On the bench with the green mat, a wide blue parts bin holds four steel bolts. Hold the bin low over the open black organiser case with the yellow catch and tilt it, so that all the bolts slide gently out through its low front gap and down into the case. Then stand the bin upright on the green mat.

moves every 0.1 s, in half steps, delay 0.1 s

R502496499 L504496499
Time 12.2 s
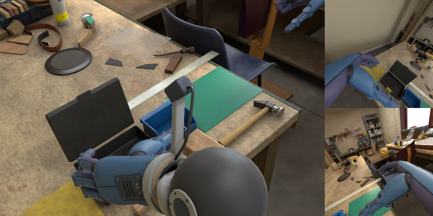C543 R575621468415552509509497600116t515473639i523611642m506611642r489611637e696655511 L479599336497553584597481516116t515527639i523389642m506389642r489389637e528663222

R504488499e478542477 L504488499e494508514
R503472497501500502500e448598438 L504472499e482512537
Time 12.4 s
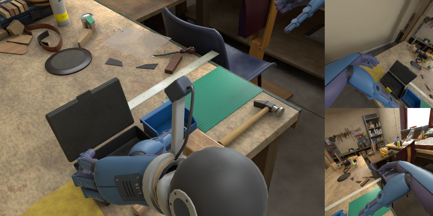C543 R575620468415552509509496600116t515473639i523611642m506611642r489611637e696655511 L479598335497554584597481516116t515527639i523389642m506389642r489389637e528663222

R503458497e425622404 L504456499501500502500e478506551
R502450499e415612384 L504450499e478496553
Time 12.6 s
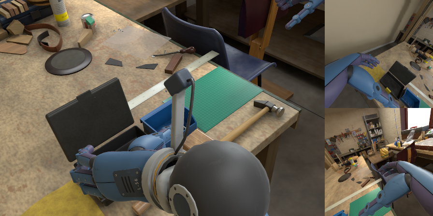C543 R575617468415552509508497600116t515473639i523611642m506611642r489612637e691664506 L479595335497553585597481516116t515527639i523389642m506389642r489389637e526663226

R502452501e415596371 L504450499e482490549
R502466501e422584361 L502460501e487492546
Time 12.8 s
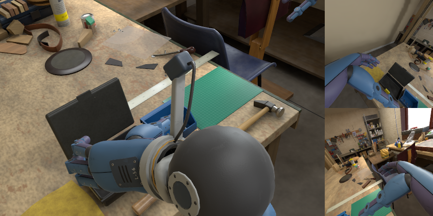C543 R575611468415552509508497600116t515473639i523611642m506611642r489612637e681676494 L479589335497553585597481515116t515527639i523389642m506389642r489389637e523663231

R502484501e422582354 L503478503e490504543
R501498502500502500500e433568382 L503494503499500498500e493514533
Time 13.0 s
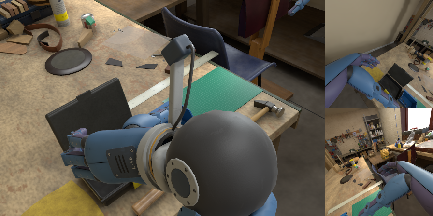C543 R575607468415552509508497600116t515473639i523611642m506611642r489612637e673684480 L479586335497553585597481515116t515527639i523389642m506389642r489389637e522661236

R501504502e463538438 Le496512516
Re486512481 L502494501
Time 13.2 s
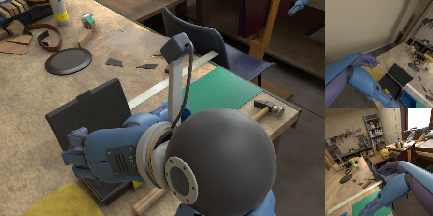C543 R574608468415552508508497600116t515473639i523611642m506611642r489612637e666692466 L479586335497553585597480516116t515527639i523389642m506389642r489389637e521663240

hold
hold
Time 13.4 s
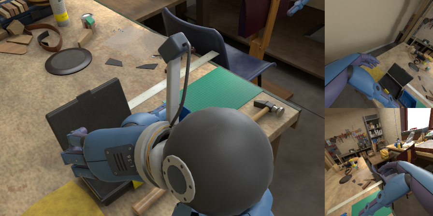C543 R574608468415552509509497600116t515473639i523611642m506611642r489612637e664693464 L479586336497553585597480516116t515527639i523389642m506389642r489389637e520663241

R504488499e498488515 L501502504501500504500t500497501i500503500m500503500r500503500
R502474499e496470535 L497512509502502506500t500494502i500507500m500507500r500507500
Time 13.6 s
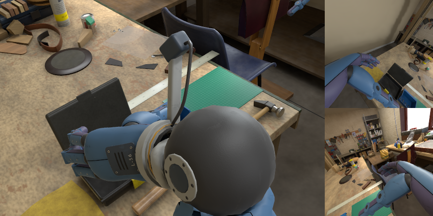C543 R575608468415552509509497600116t515473639i523611642m506611642r489612637e664693464 L479586336497553585597481516116t515527639i523389642m506389642r489389637e520662241

R502454499e493442561 L492528521503502511500t500491502i500510500m500510500r500510500
R504436499e497412587 L486542531505502515500t500490501i500510500m500511500r500510500
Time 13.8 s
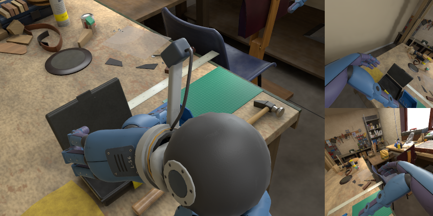C543 R574605468415552509509497600116t515473639i523611642m506611642r489612637e664690468 L478588337496553585598483515113t515522640i523394642m506394642r490393637e521665241

R504432499e524376620 L488552537504500520500t500491502i500510500m500511500r500510500
R504434501e552348637 L490556543502498520500t500492502i500511500m500510500r500511500
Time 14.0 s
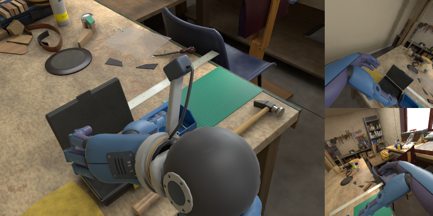C543 R574598468415552509509497600116t515473639i523611642m506611642r489612637e663681477 L476594341494551586598489514100t515516641i523401642m506401642r490400637e525670243

R507438502e554350615 L494562548501496523500t500489501i500511500m500510500r500511500
R506444500e537376581 L496572556497492524500t500488500i500511500m500511500r500511500
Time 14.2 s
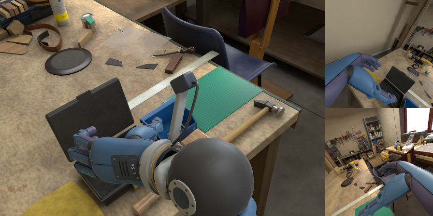C543 R574592468415552510510496599116t515473639i523611642m506611642r489612637e669665492 L474601346489550586599497515088t515511643i523408642m506408642r490407637e529677244

R504454499e521410550 L498578563492488523500t500495499i500511500m500511500r500511500
R502468499e513444528 L504578570490484522500t499497500i500511500m500511500r500511500
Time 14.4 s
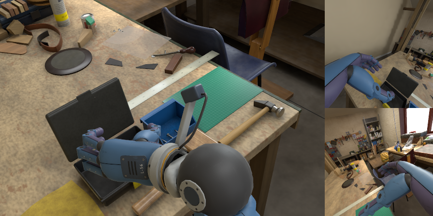C543 R575586468415552510509496599116t515473639i523611642m506611642r489612637e673651501 L473609352481550584598506518073t515503643i523415642m506415642r490414637e535683246

R502480499e508468514 L510574574487480521500t500496498i500511500m500511500r500511500
L515572577484478517500t500493499i500511500m500511500r500511500e504524534
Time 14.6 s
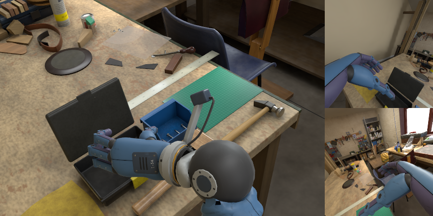C543 R575584468415552510509496600116t515473639i523611642m506611642r489612637e675644504 L473618360472552581596515524068t515505643i523422642m506421642r490421637e539687247

L516568581481478514500t500494500i500505500m500506500r500505500
L520564586478476511500t500493501i500505500m500505500r500505500
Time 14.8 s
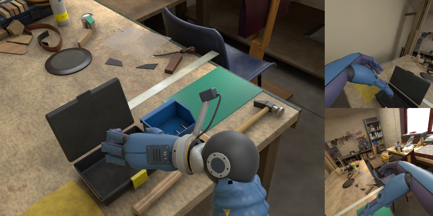C543 R575583468415552509509497600116t515473639i523611642m506611642r489612637e675643505 L474627368462555575593522530056t515500643i523429642m506428642r490428637e539689250

L522560587477474507500t500491501i500504500m500504500r500504500
L525554591476474503500t500490501
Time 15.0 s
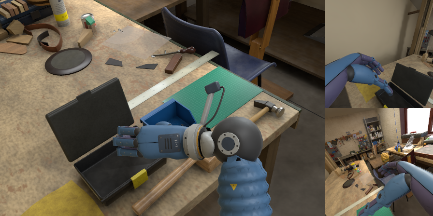C543 R574583468415552509509497600116t515473639i523611642m506611642r489612637e675643505 L475634377454560566589529536050t515495643i523431642m506431642r490430637e536690257

L526548592475474499500t500498501m500501500e448506624
L526544594474476495500t500488502i499507498m500504499e454506637
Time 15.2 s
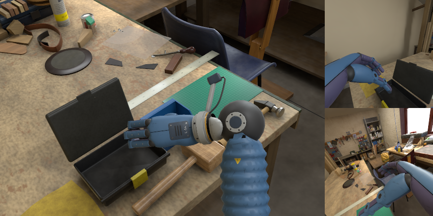C543 R574583468415552509509497600116t515473639i523611642m506611642r489612637e675643505 L478641387447565555584533543041t515489644i523433642m506433642r490432637e531692268

L525538591473480494500t500498500i500499500m501500500e466506638
L524528578477484492500t500498499i500498500m500499500e479504623
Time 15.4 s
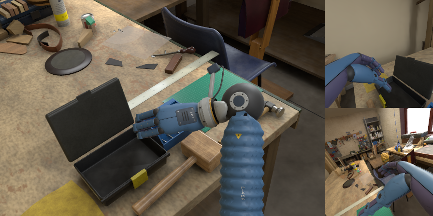C543 R574583468415552509509497600116t515473639i523611642m506611642r489612637e675643505 L480646396444570543581536547035t515485645i522437641m506435642r490433637e525692282

L520520567481484491500t500501499i500498500m500499500e497510614
L517516562483486493500t500489501i500506499m499503499e540540626
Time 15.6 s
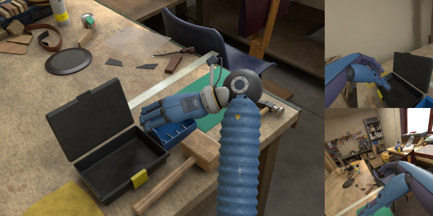C543 R574583468415552509509497600116t515473639i523611642m506611642r489612637e675642505 L482649404443575534579538549038t515486644i523433642m506433642r490433637e523693296

L515514558483490493500t500499500i500499500m500500501e578560635
L517514556483490491500t500501500i500498501m500499501e590556632
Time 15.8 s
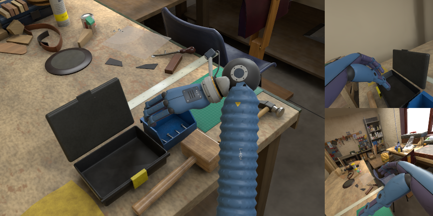C543 R575583468415552509509497600116t515473639i523611642m506611642r489612637e675642505 L484652410444579526577538550029t515480645i523437641m506435641r490433637e526696309

L514514554485490492500e583540623
L515516564483488491500e586528631
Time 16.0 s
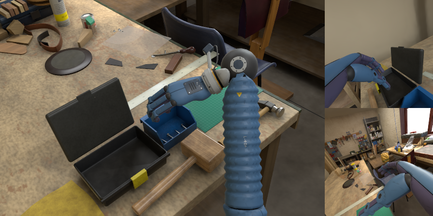C543 R575583468415552509509497600116t515473639i523611642m506611642r489612637e675642505 L485654416446582519577539551035t515483645i523434642m506434643r490433637e536702324

L517518576478486488500e592516644
L520518588474486485500e595498649
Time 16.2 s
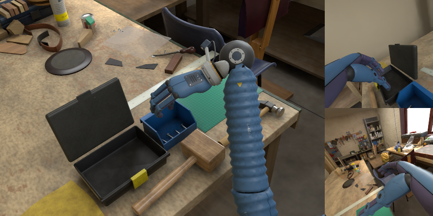C543 R575583468415552509509497600116t515473639i523611642m506611642r489612637e675643505 L487656423449586511576539552036t515484645i523433642m506433643r490433637e545706337

L522522594474486483500e594484645
L521524598473488481500e588470638
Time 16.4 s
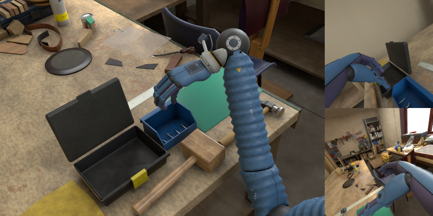C543 R575583468415552509509497600116t515473639i523611642m506611642r489612637e675642505 L489659432455589499576539552036t515484645i523433642m506433643r490433637e555705354

L519526599475488480500e578458627
L516526587478490484500e563458604
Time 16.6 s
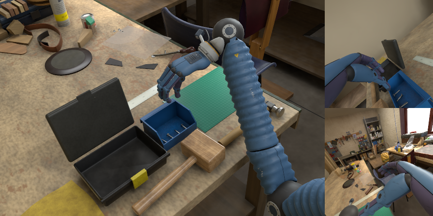C543 R575583468415552509509497600116t515473639i523611642m506611642r489612637e675642505 L492662442462592488577538551036t515484645i523433642m506433643r490433637e565702369

L513528569484494488500e543464573
L506526548489498493500e526476544
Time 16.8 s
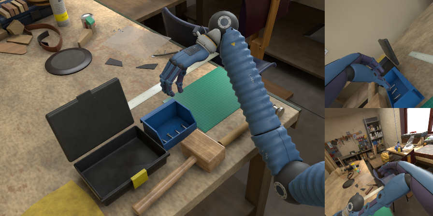C543 R575583469415552509509497600116t515473639i523611642m506611642r489612637e675642505 L494665451468593479577538551036t515484645i523433642m506433643r490433637e572697381

L502516529497498497500e511486524
L502510512499500498500e505494511
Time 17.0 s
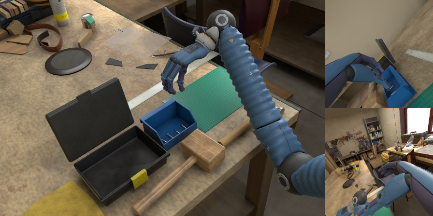C543 R575583468415552509509497600116t515473639i523611642m506611642r489612637e675642505 L495668456471592476578538550036t515484645i523433642m506433643r490433637e575695386

hold
L499496498
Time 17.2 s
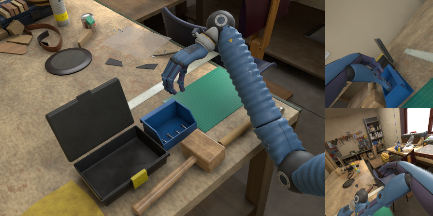C543 R575583468415552509509497600116t515473639i523611642m506611642r489612637e674642505 L495669457471593475578538550036t515484645i523433642m506433643r490433637e575694387

hold
hold
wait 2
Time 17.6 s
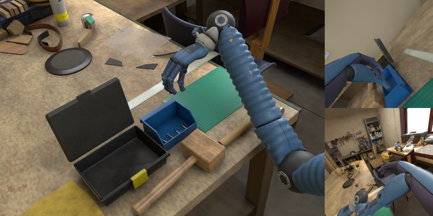C543 R575583468415552509509497600116t515473639i523611642m506611642r489612637e675642505 L495669457471593476578538550036t515484645i523433642m506433643r490433637e576694387

R500494494 L498494494
R500492492
hold
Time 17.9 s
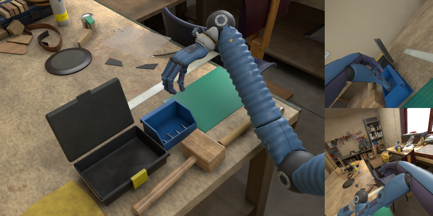C543 R575583468415552509509497600116t515473639i523611642m506611642r489612637e674642505 L495669457471593476578538550036t515484645i523433642m506433643r490433637e575694387

R499496496
hold
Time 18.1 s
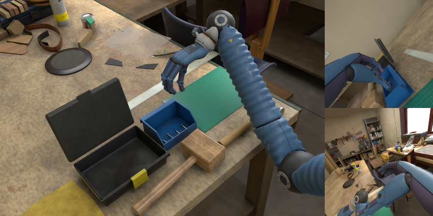C543 R575583468415552509509497600116t515473639i523611642m506611642r489612637e674642505 L495669457471593476578538550036t515484645i523433642m506433643r490433637e575694387

Li500501500m500501500r500501500
L501502496t500499500m500501499
L503512495t500495500i500503499m500502499
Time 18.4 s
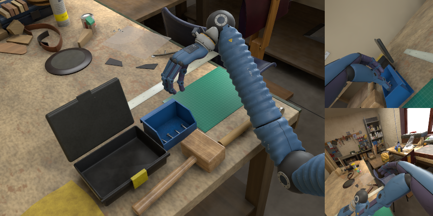C543 R575583468415552509509497600116t515473639i523611642m506611642r489612637e674642505 L495669457471593476578538550035t515484645i523434642m506434643r490433637e575694387

L506528494t500499500i501500500m500500499e499514484
L508544493500502500500e498520471
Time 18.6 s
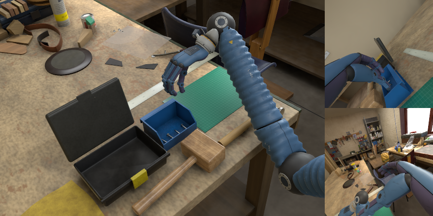C543 R575583468415552509509497600116t515473639i523611642m506611642r489612637e674642505 L495671456471593476578538550032t515482645i523435642m506435642r490434637e576695386

L506554492t500499500i500503501m500503501r500504500e497524470
Re509500503 L506556494t500496500i500505500m500505501r500505500e498520471
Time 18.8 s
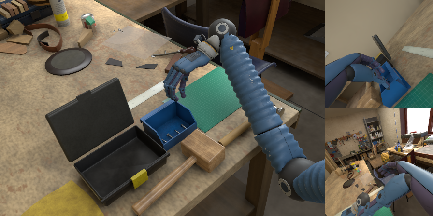C543 R575583468415552509509497600116t515473639i523611642m506611642r489612637e674642505 L496677456471592476578538550033t515483645i523434642m506434641r490434637e576697383

L503554495t500492500i500505500m500508501r500505500e494516475
L499540498t500496500i500506500r500505500e494510481
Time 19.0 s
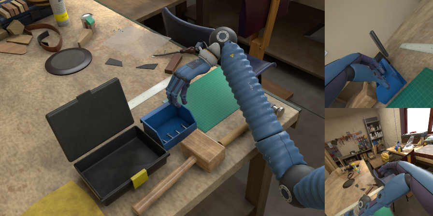C543 R575583468415552509509497600116t515473639i523611642m506611642r489612637e674642505 L497684455471592476578538550027t515480645i523438642m506438642r490438637e575700380

L501528498t500496500i500505500m500505500r500505500e496506487
L501518498t500499500i500501500m500501499e498504492
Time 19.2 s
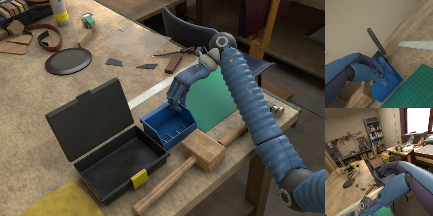C543 R575583468415552509509497600116t515473639i523611642m506611642r489612637e674641506 L497688455471592476578538549019t515476645i523441642m506442643r490440637e575701377

L499506498t500492500i499503498m500503498e498500499
Lt501484500i499507497m500505498
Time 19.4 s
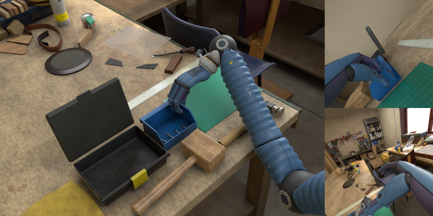C543 R575583468415552509509497600116t515473639i523611642m506611642r489612637e674641506 L497690455471592476578538550017t515475645i523443642m506443642r490443637e574702376

Lt501481499i498509497m500506498
Lt501481498i499509497m500505498r500505500
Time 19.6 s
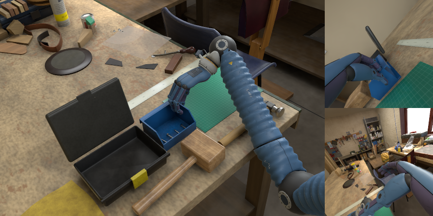C543 R575583468415552509509497600116t515473639i523611642m506611642r489612637e674641506 L497690455471592476578538550005t515467645i522446641m506447641r490443637e574702376

Lt502472494i498515493m500507497
L499494498t502469493i498517492m500508496
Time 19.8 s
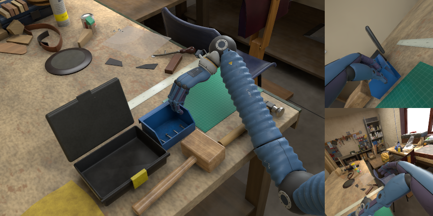C543 R575583468415552509509497600116t515473639i523611642m506611642r489612637e674641506 L497690455471593476578538550002t515464645i522447641m506447641r490446637e574702376

L499488498t503466493i497520492m499512496r500505498
L499476498t503466493i496520492m499513496r500506497
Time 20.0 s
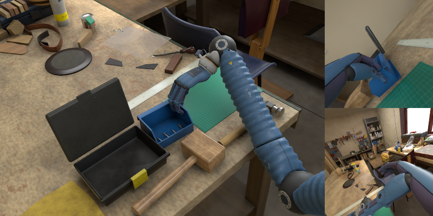C543 R575583468415552509509497600116t515473639i523611642m506611642r489612637e674641506 L497690455471593476578537550001t515463644i523448640m506448641r490446638e574702376

L501460496t503465492m499514495r500507497e506490519
L501448496t504464491m500512495r500505498e512486526
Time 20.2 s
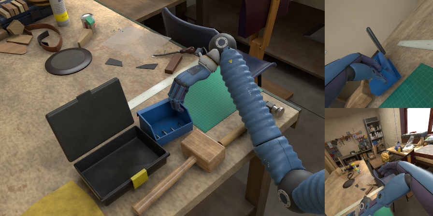C543 R575583468415552509509497600116t515473639i523611642m506611642r489612637e674641506 L497687455471593476578537550000t515464645i523450641m506449642r489448637e574701377

L501440498t504463491e509482531
L500440500e505480530
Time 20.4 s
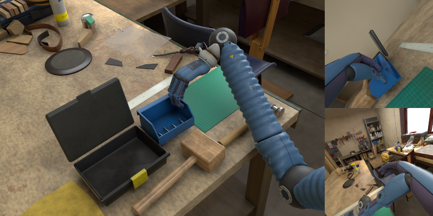C543 R575583468415552509509497600116t515473639i523611642m506611642r489612637e674641506 L497681455471593476578537550000t514465644i523450641m506450641r489449637e575700379

L499456498500500500500e503486522
L499472498e502490512
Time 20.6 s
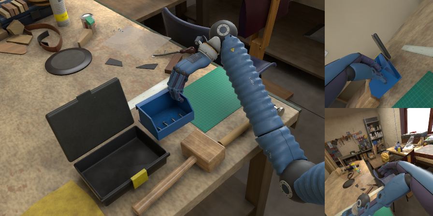C543 R575583468415552509509497600116t515473639i523611642m506611642r489612637e674641506 L497675455471593476578537550000t514465644i523450641m506450642r489449637e576698382

hold
L501492498
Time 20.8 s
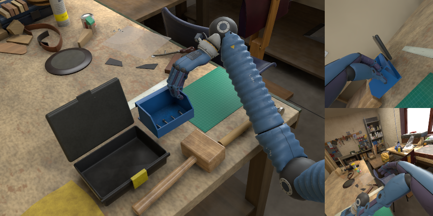C543 R575583468415552509509497600116t515473639i523611642m506611642r489612637e674641506 L497674455471593476579537550000t514465644i523450641m506450642r489449637e576697384

hold
L499496498
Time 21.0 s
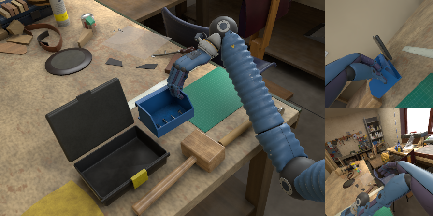C543 R575583468415552509509497600116t515473639i523611642m506611642r489612637e674641505 L497673455471593476578537550000t514465644i523450641m506450642r489449637e576697384

hold
hold
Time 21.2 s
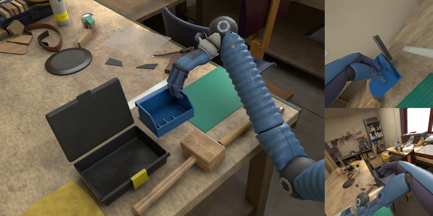C543 R575583468415552509509497600116t515473639i523611642m506611642r489612637e674641506 L497674455471593476578537550000t514465644i523450641m506450642r489449637e576697384

L498492492502502501500
L495486485505502503500e490506486
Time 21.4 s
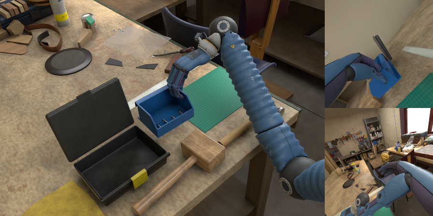C543 R575583468415552509509497600116t515473639i523611642m506611642r489612637e674641506 L497673455471593477579537550000t514465644i523450641m506450642r489449637e576697384

L491474469512502507500e475512472
L486462454521504508500t505462492i496519491m499511494e461518455
